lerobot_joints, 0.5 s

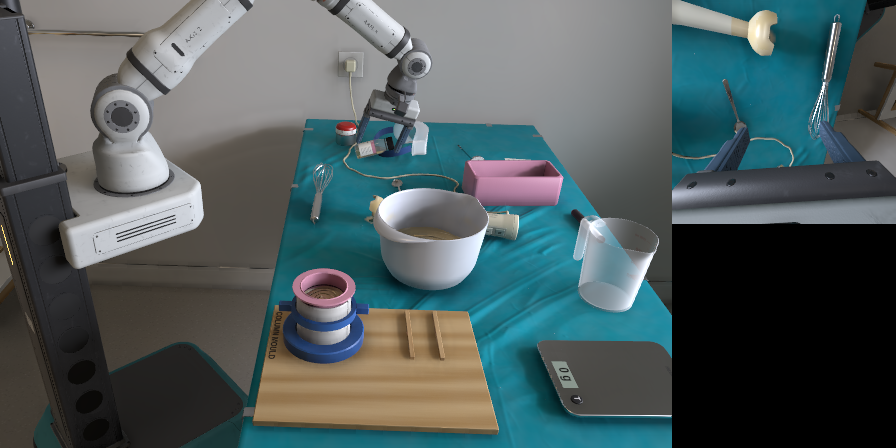R joints 26 43 86 15 66 -87, 590 -195 158, -10 32 -94, -79 56 27, 88. Torso joints 490. Base. Camera -373 -1160 701, 57 66 -49, 76 -65 2
{"j1.pos": 25.8, "j2.pos": 42.7, "j3.pos": 85.5, "j4.pos": 15.4, "j5.pos": 66.2, "j6.pos": -87.0, "grip.pos": 80, "t1.pos": 489.6, "forward.pos": 0.0, "left.pos": 0.0, "turn_left.pos": 0.0}

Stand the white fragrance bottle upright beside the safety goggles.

{"j1.pos": 14.6, "j2.pos": 52.6, "j3.pos": 70.5, "j4.pos": 11.7, "j5.pos": 70.8, "j6.pos": -112.8, "grip.pos": 73, "t1.pos": 489.6, "forward.pos": 0.1, "left.pos": 0.0, "turn_left.pos": 0.0}
